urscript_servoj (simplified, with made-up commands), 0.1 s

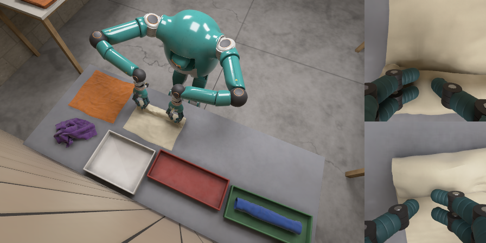R joints 108 64 -84 121 76 -76 -6, 481 -136 59, 26 0 -97, 0 100 0, 13, tips 0 -16 146, 12 15 147, -12 14 146. L joints 107 57 -81 118 -104 80 -4, 481 94 58, 25 0 -97, -2 -100 0, 13, tips 0 16 145, 12 -15 147, -12 -15 146. Torso joints 408. Base. Camera 929 320 1116, -39 -15 -91, -40 91 2
right: servoj([1.8792, 1.1196, -1.4689, 2.1141, 1.3211, -1.3280, -0.1057])
right: rq_move(229)
right: set_thumb([0.000, -0.016, 0.146])
right: set_index([0.012, 0.015, 0.147])
right: set_middle([-0.012, 0.014, 0.146])
left: servoj([1.8680, 0.9871, -1.4193, 2.0539, -1.8236, 1.3881, -0.0671])
left: rq_move(228)
left: set_thumb([0.000, 0.016, 0.145])
left: set_index([0.012, -0.015, 0.147])
left: set_middle([-0.012, -0.015, 0.146])
set_torso([0.408])
set_base([0.000, 0.000, 0.0000])

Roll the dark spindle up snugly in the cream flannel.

right: servoj([1.8741, 1.1144, -1.4713, 2.1072, 1.3151, -1.3246, -0.1069])
right: rq_move(228)
right: set_thumb([0.000, -0.016, 0.145])
right: set_index([0.012, 0.014, 0.147])
left: servoj([1.8633, 0.9831, -1.4223, 2.0488, -1.8297, 1.3845, -0.0679])
left: set_index([0.012, -0.014, 0.147])
left: set_middle([-0.012, -0.015, 0.147])
